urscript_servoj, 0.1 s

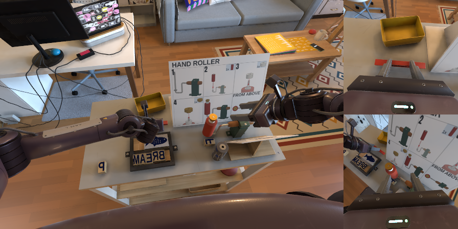R joints 107 106 -119 130 -42 1 -109, 422 -291 215, 51 44 -74, 64 -77 -1, 54. L joints 57 27 -93 95 -36 -60 -57, 525 27 45, 62 -3 -78, -5 -100 0, 49. Torso joints 844. Base. Head -8 56. Camera 126 -12 692, 55 -8 -83, -14 -99 0
servoj([1.8641, 1.8472, -2.0820, 2.2738, -0.7411, 0.0234, -1.8998]) # right
rq_move(129) # right
servoj([0.9972, 0.4746, -1.6268, 1.6559, -0.6204, -1.0517, -0.9899]) # left
rq_move(141) # left
set_torso([0.844])
set_base([0.000, 0.000, 0.0000])
set_head([-0.1402, 0.9763])

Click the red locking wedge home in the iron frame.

servoj([1.8640, 1.8483, -2.0817, 2.2743, -0.7415, 0.0233, -1.9002]) # right
servoj([0.9375, 0.5159, -1.5756, 1.7986, -0.7113, -1.1679, -0.9191]) # left
rq_move(163) # left
set_base([0.000, 0.000, -0.0001])
